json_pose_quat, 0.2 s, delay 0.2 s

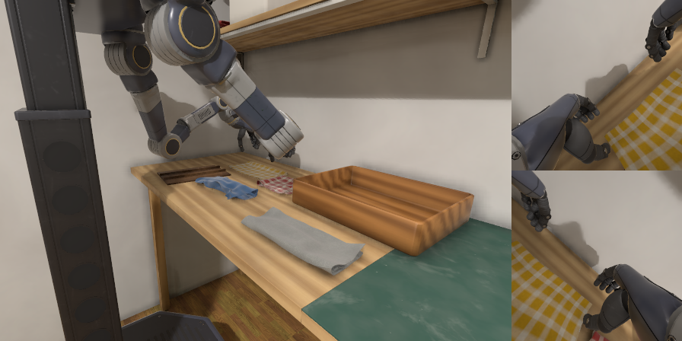R 572 99 839, 11 2 -99, 98 15 11, 56, tips 15 11 125, 21 82 125, 4 82 125, -13 82 122, -28 85 109. L 576 306 840, 11 -2 -99, -98 16 -11, 55, tips 15 -12 124, 21 -82 125, 4 -82 125, -13 -82 122, -28 -85 109. Base. Camera -116 -705 1070, 56 78 -27, 81 -58 1
{"right": {"position": [0.572, 0.099, 0.839], "rotation": [0.036, 0.649, 0.759, 0.044], "gripper": 0.056, "thumb": [0.015, 0.011, 0.125], "index": [0.021, 0.082, 0.125], "middle": [0.004, 0.082, 0.125], "ring": [-0.013, 0.082, 0.122], "little": [-0.028, 0.085, 0.109]}, "left": {"position": [0.576, 0.306, 0.840], "rotation": [0.036, -0.649, 0.759, -0.043], "gripper": 0.055, "thumb": [0.015, -0.012, 0.124], "index": [0.021, -0.082, 0.125], "middle": [0.004, -0.082, 0.125], "ring": [-0.013, -0.082, 0.122], "little": [-0.028, -0.085, 0.109]}, "base": [0.000, 0.000, 0.000]}

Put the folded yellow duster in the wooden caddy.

{"right": {"position": [0.562, 0.110, 0.837], "rotation": [0.030, 0.575, 0.817, 0.040], "index": [0.021, 0.083, 0.125], "middle": [0.004, 0.083, 0.125], "ring": [-0.013, 0.083, 0.122]}, "left": {"position": [0.577, 0.292, 0.839], "rotation": [0.028, -0.581, 0.812, -0.042], "gripper": 0.056, "thumb": [0.015, -0.011, 0.124], "index": [0.021, -0.083, 0.125], "middle": [0.004, -0.083, 0.125], "ring": [-0.013, -0.083, 0.122]}}
